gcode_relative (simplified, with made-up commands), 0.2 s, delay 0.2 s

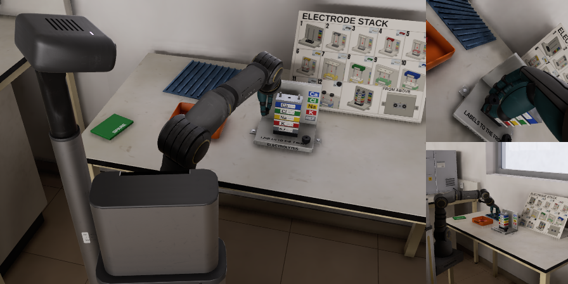R 374 -259 111, 0 0 -100, 96 -30 0, 17, tips 13 23 104, 19 53 105, 3 54 105. Base. Camera -731 -79 843, 79 -2 -61, -4 -100 -1

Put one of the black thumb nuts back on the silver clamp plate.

G91 G1 X7.8 Y-14.5 Z16.4 A0.0 B0.0 C0.0 S3.0
